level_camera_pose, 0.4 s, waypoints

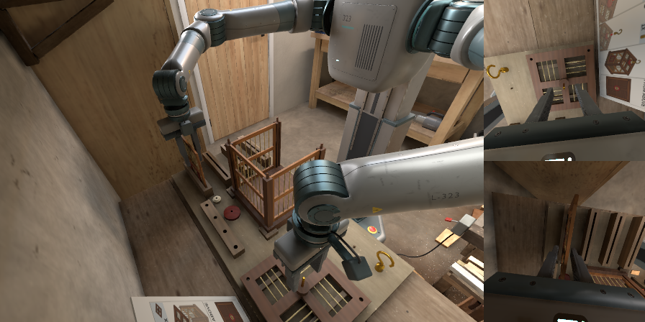R -207 475 579, 0 100 0, 84 -1 54, 32. L 85 502 205, 0 100 -1, -84 0 -55, 56. Base. Camera 623, -6 65 76, 100 9 0
R448619395500600500584499554032 L521625301500600499416500445056 B500500500

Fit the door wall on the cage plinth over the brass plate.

R448631395500600500584500554032
